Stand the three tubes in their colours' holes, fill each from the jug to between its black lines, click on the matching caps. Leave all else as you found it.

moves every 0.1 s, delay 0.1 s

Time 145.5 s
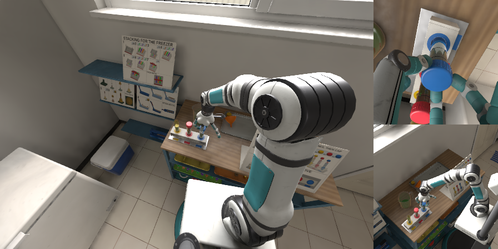C552 R526660367499600505416501446035t500479647i609465632m515523645r484523646l457486647e542535284

hold
hold
hold
hold
hold
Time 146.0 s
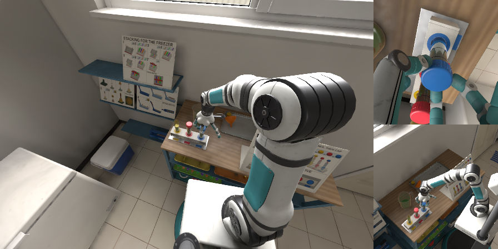C552 R526660367499600505416501446035t500479647i609465632m515523645r484523646l457486647e542535284

hold
hold
Rt500510494i496501503m499497497r501497498l491497500
Rt500489497i486504510m505506499r495507499l489496500
Ri483505511m505506498r495506498
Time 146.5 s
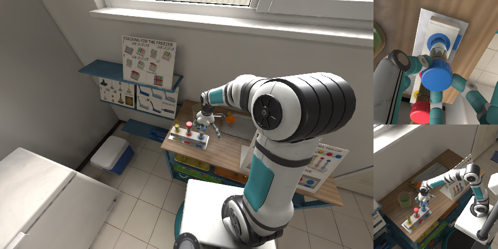C552 R526660367499600505416501446036t500479647i608465632m515523645r484524646l456486647e542535284

Rt500489496i483506510m505506498r495506498
Rt500484500i482506509m506508501r495507501
Rt500490502i482506507m504504502r497503502
Rt500495503i481506506m502502503
Ri481506505m500499502
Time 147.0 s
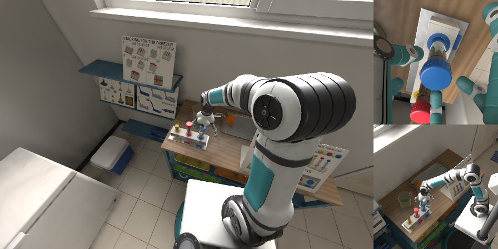C552 R526660367499600505416501446063t500460644i584473647m523532644r477533645l446482647e542535284

Rt500502501i481506503r500499501
Ri481506502
Ri481506501
Ri484505499
Ri488504499
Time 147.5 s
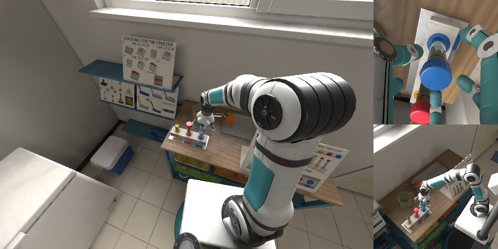C552 R526660367499600505416501446062t500461646i556482652m523532646r477532647l446482647e542535284

Ri491503498
Ri493502497
Ri494502497
Ri495502497
Ri497501498
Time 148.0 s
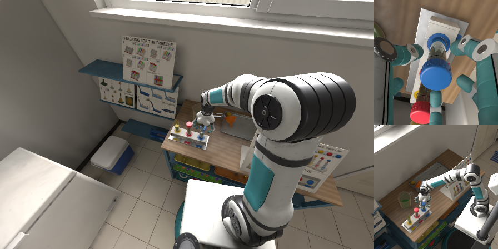C552 R526660367499600505416501446062t500461646i539487648m523532646r477532647l446482647e542535284

hold
hold
hold
hold
hold
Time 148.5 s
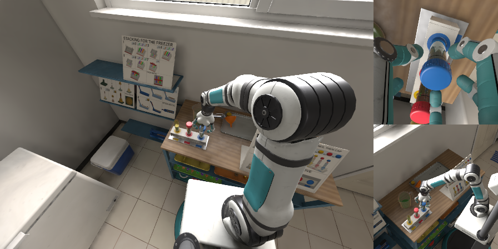C552 R526660367499600505416501446062t500461646i537488647m523532646r477532647l446482647e542535284

hold
hold
hold
hold
hold
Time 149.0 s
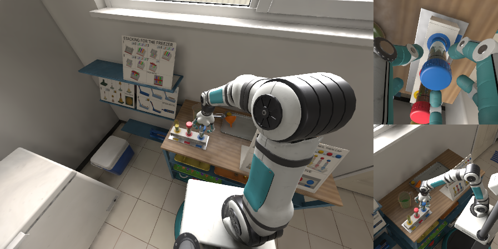C552 R526660367499600505416501446062t500461646i537488647m523532646r477532647l446482647e542535284

hold
hold
R501495499
R502490499
R507482500500502501500
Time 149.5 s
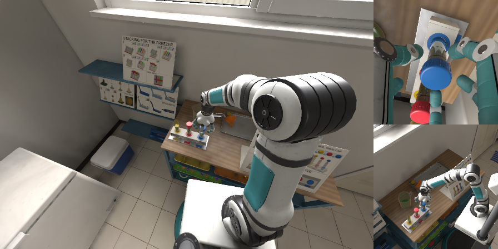C552 R526659367499600505416501446062t500461646i537488647m523532646r477532647l446482647e542535284

R513475503500505501500
R525472510500510500500
R535474517500514500500
R544481527500517500500
R548489535500518500500
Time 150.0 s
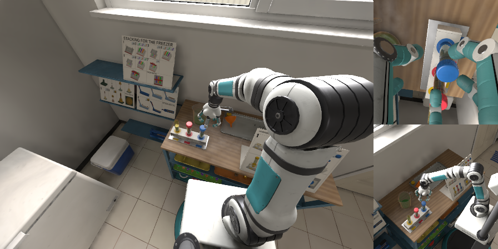C552 R536647372498600505409501459062t500461646i537488647m523532646r477532647l446482647e546533281

R548495540499518500500
R547498542499518500500
R546502543500517500500
R544505542500515499500
R540514539499514499500
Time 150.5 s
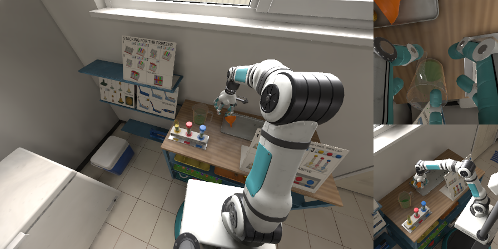C552 R562644393499600504400499492062t500461646i537488647m523532646r477532647l446482647e553542297

R535523538499513500500
R531534537498512500500
R528541535498511500500
R526544533498511500500
R525543532500510500500
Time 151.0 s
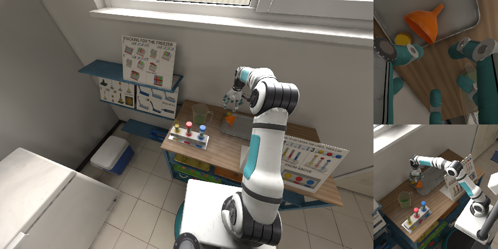C552 R582662416499600499402500518062t500461646i537488647m523532646r477532647l446482647e564570324

R522542529501509500500
R518540524502508500500
R512534516502505499500
R507527509501503499500
R502517504
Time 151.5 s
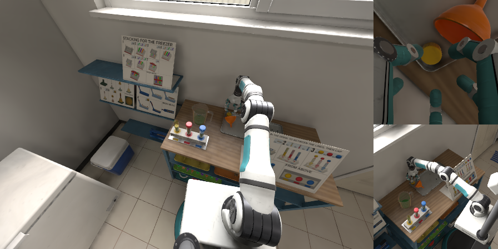C552 R592682428499600499405500531062t500461646i537488647m523532646r477532647l446482647e568592333

R500510501501500500500
R500503499
hold
R500499499
hold
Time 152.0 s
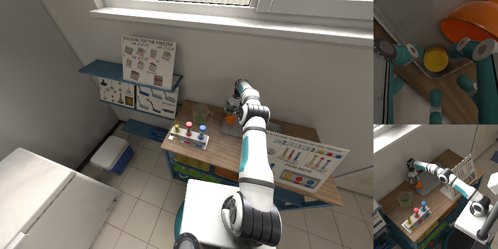C552 R593687429500600499405500532062t500461646i537488647m523532646r477532647l446482647e569597334

Rt500504500i494502500m497495500r504495500
Ri492503500m495493500r505493500
hold
hold
hold
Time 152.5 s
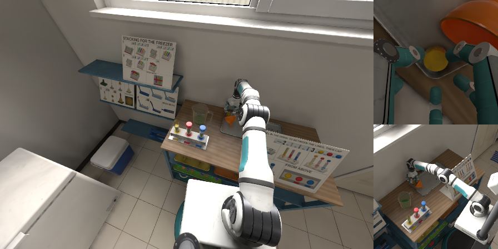C552 R593687430500600499405500532050t500465646i531490647m519526646r481526647l446482647e569598334

hold
hold
hold
hold
hold
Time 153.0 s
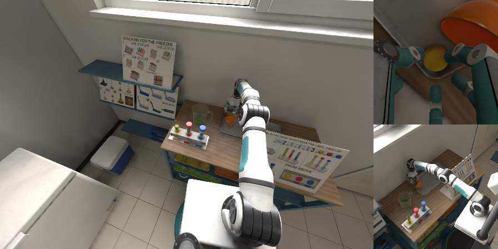C552 R593687430500600499405500532048t500465646i529491646m518525646r482525647l446482647e569598334

R500502498
R500505499501500500500
R500510499
R500513499
R500511499
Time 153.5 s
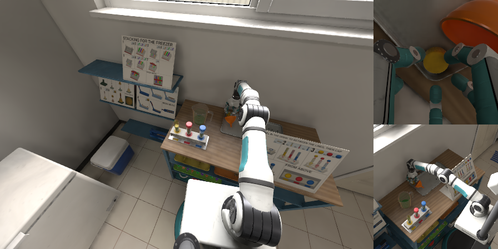C552 R593690430500600500405500532048t500465646i529491646m518525646r482525647l446482647e569599334

R500506499
hold
hold
R500499499
hold
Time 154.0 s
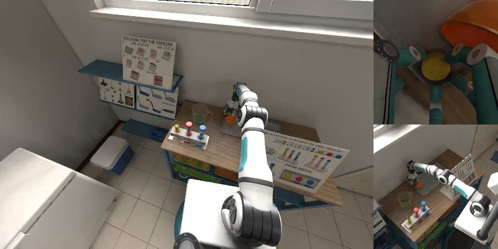C552 R593694430500600500405500532048t500465646i529491646m518525646r482525647l446482647e569601335

hold
R501501498
R502503498
R501504498
R500504499501500500500
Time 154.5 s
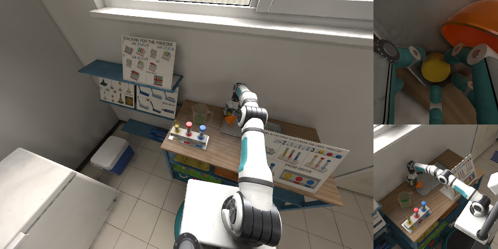C552 R593695430500600500405500532048t500465646i529491646m518525646r482525647l446482647e569602335

R500505499
R501505499
R501503498
hold
hold
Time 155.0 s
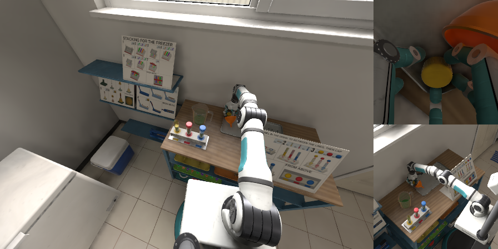C552 R593698430500600501405500532048t500465646i529491646m518525646r482525647l446482647e569603335

Rt500504500m498497500r503497500
R500499499t500512503m495493501r505493501
Rt500517498m490486492r510486492
Rt500524492m490486492r510486492
Rt500529485m490486491r510486491
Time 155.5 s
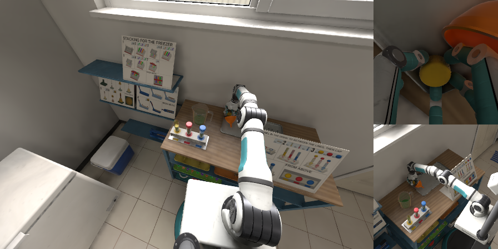C552 R593698430500600501405500532035t500472649i529491646m514520646r486520646l446482647e569603335

Rm490487491r510486491
Rr510486491
Rt500526486m490484490r510484490
Rt500525487r510483490
hold
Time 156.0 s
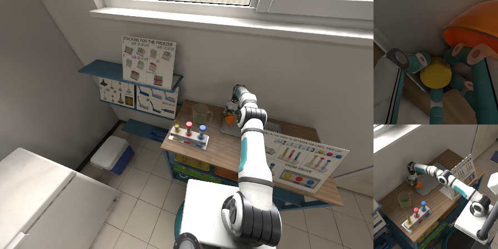C552 R593698430500600501405500532035t500476648i529491646m514522645r486522646l446482647e569603335

hold
R500497498
R500494498
R500487499
R500480499
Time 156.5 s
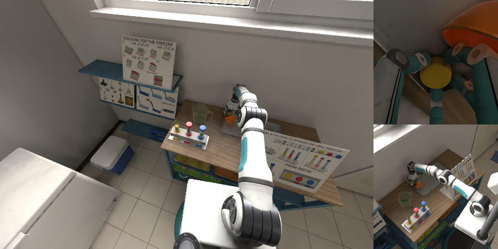C552 R593696430500600501405500532035t500476648i529491646m514521645r486522646l446482647e569601335

R500470498
R499463498
R495459496499499500500
R487461492498498500500
R475464487498496500500
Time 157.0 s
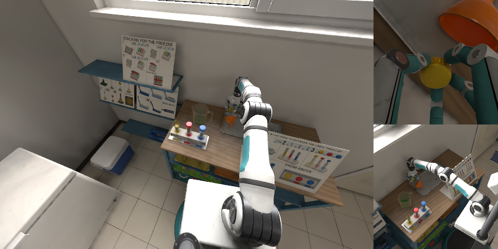C552 R592681429500600500405500532035t500476648i529491646m514521645r486522646l446482647e568592333

R463468482497494500500
R454471478497493501500
R449474475497492501500
R447477474498491500500
R447480474498491500500
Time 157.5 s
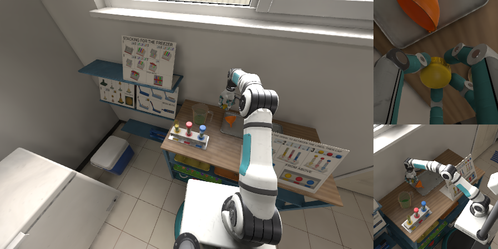C552 R570664420500600496402501521035t500476648i529491646m514521645r486522646l446482647e558571325

R447484474498491501500
R447488474498490501500
R446489473498489500500
R445490473499489500500
R444490473500489501500
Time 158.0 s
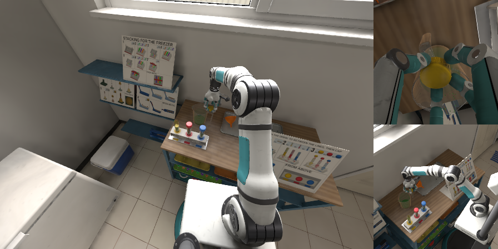C552 R540656407501600493400501502035t500476648i529491646m514521645r486522646l446482647e545557315

R444490472500488501500
R444490472501488501500
R444490473501488501500
R445490473501488501500
R446490473502488501500
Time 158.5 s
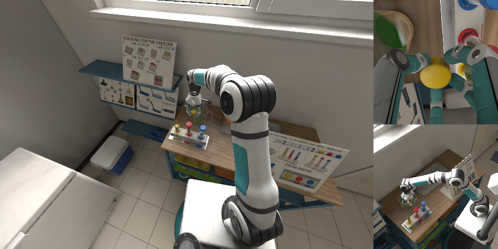C552 R509651393502600495402501480035t500476648i529491646m514521645r486522646l446482647e533549305

R452490475503489502500
R460491479502491502500
R474493486501494501500
R486495492501496501500
R494497496
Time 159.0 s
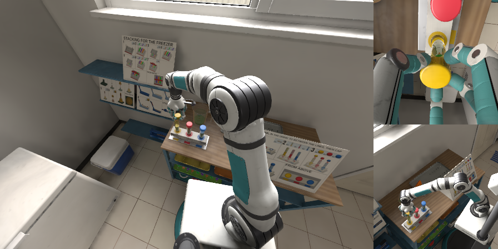C552 R484647382501600500408501461035t500476648i529491646m514521645r486522646l446482647e526545297

hold
hold
hold
R501505498501500500500
R501511498503500500500
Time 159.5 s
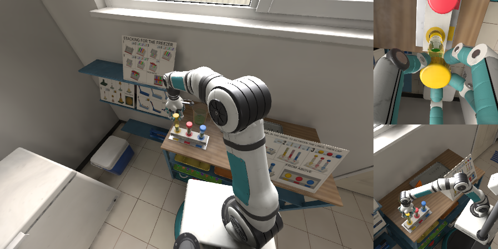C552 R483646381501600500408501461035t500476648i529491646m514521645r486522646l446482647e525545297

R501516498504500500500
R501517498503500500500
R501514498502500500500
R501508499
hold
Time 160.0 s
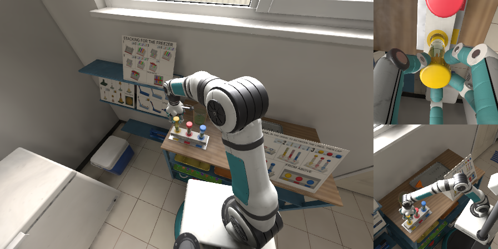C552 R483655381501600505408503461035t500476648i529491646m514521645r486522646l446482647e524545297

R501500499
hold
hold
hold
hold
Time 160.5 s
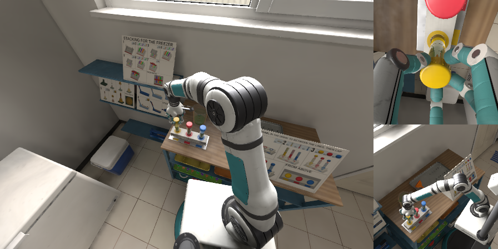C552 R483656381501600505408503461035t500476648i529491646m514521645r486522646l446482647e524546298

R501500499
R501503499
R501505498
R501505498
R501504499
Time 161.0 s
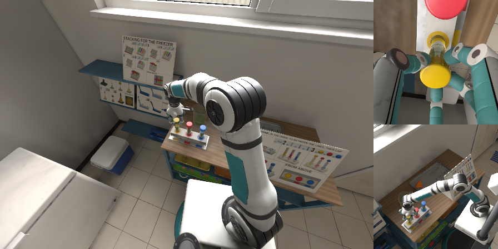C552 R483657381501600505408503461035t500476648i529491646m514521645r486522646l446482647e524546298

R501504499
R501504499
R501505498
R501507498
R501509498500500499500
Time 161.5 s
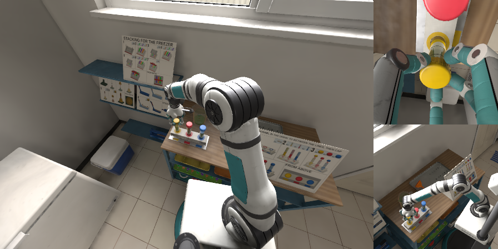C552 R483659382501600505408503461034t500476648i529491646m514521645r486522646l446482647e524547299

R501510498
R501511498
R501499500500500500500
R501499499
hold
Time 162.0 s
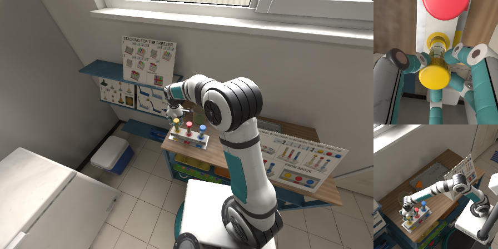C552 R482659382501600506408503461034t500476648i529491646m514521644r485522646l446482647e523547299

hold
hold
hold
R502498498
R502496498
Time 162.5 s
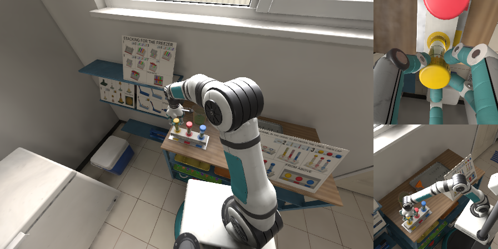C552 R482659382501600506408503461034t500476648i529491646m514521644r485522646l446482647e523547299

R501495499
R501494499500500500500
hold
hold
R501500499
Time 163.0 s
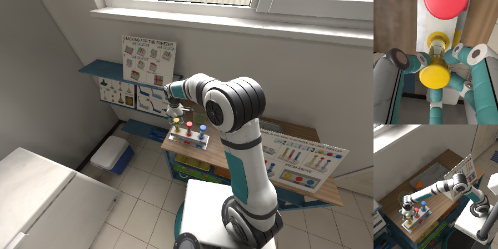C552 R483658381501600506408503461034t500476648i529491646m514521645r485522646l446482647e524546298

R501501499
R501501498
R501501498
hold
hold
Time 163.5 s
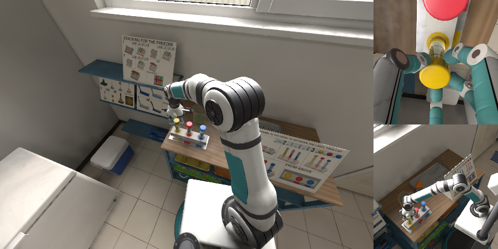C552 R483659381501600506408503461034t500476648i529491646m514521645r485522646l446482647e524546299

hold
hold
Rt500493498i511496500m505506499r495507499
Rt500489496
Rm505506498r495506498
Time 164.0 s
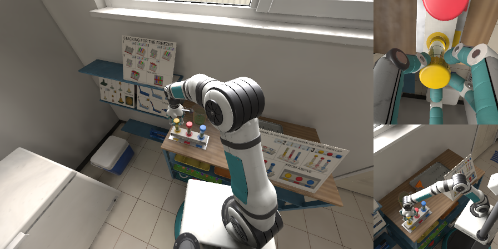C552 R483659381501600506408503461036t500475648i531490647m514521644r485523645l446482647e524546299

Rt500487497i505498500m505507499r494508499
Rt500486501m508511502r493509501
Rt500491502m506509503r494507502
Rt500497502m504505503r497503502
R501499499t500501501
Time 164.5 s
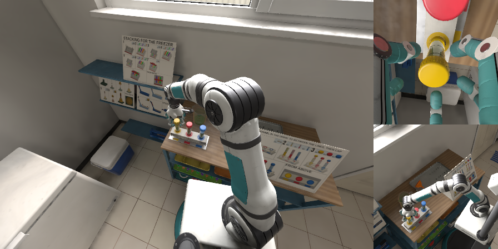C552 R483659381501600506408503461070t500455646i540487647m524534645r475535645l446482647e524546299

Rr500500501
Rm500500501
hold
Rt500501500
R501498499
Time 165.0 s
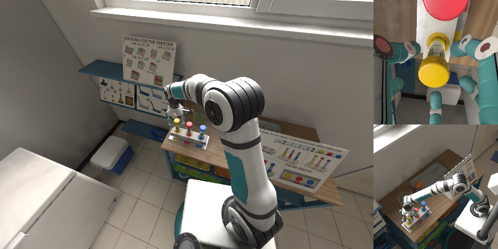C552 R483659381501600506408503461070t500456646i541487647m525535647r475535646l446482647e524546299

R501494499
R501488498
R500478496
R498469493
R496460485
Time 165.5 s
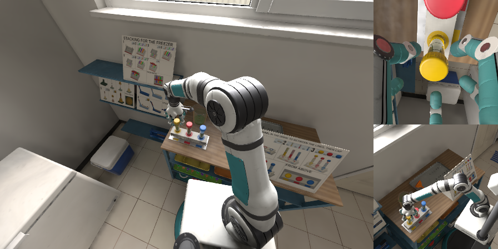C552 R483654381501600506408503461070t500457646i541487647m525535647r475535646l446482647e525545296

R494455477
R492457473
R492464474
R495475481
R498486489
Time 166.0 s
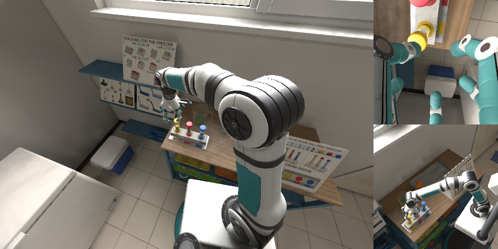C552 R478631369501600506408504461070t500457646i541487647m525535647r475535646l446482647e529536282

R500494495499500500500
hold
hold
hold
hold
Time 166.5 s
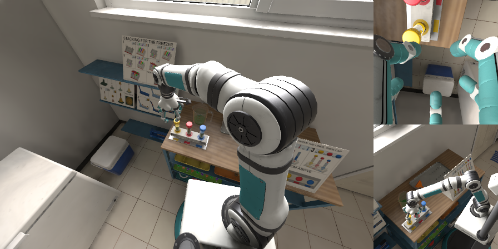C552 R478629367501600505408503461070t500457646i541487647m525535647r475535646l446482647e529536281

hold
hold
hold
hold
hold
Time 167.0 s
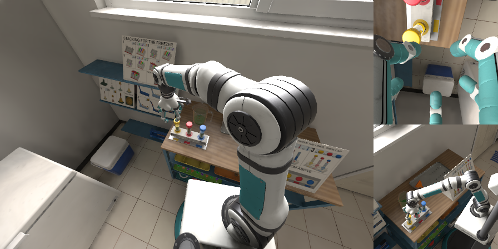C552 R478629367501600505408503461070t500457646i541487647m525535647r475535646l446482647e529536281

hold
hold
hold
hold
hold
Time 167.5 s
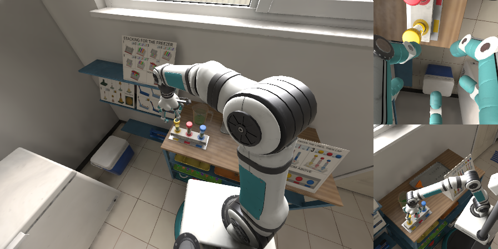C552 R478629367501600505408503461070t500457646i541487647m525535647r475535646l446482647e529536282

hold
hold
hold
hold
hold
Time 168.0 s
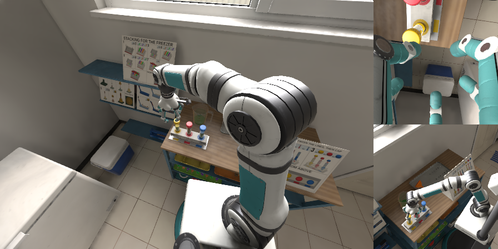C552 R478629367501600505408503461070t500457646i541487647m525535647r475535646l446482647e529536282

done
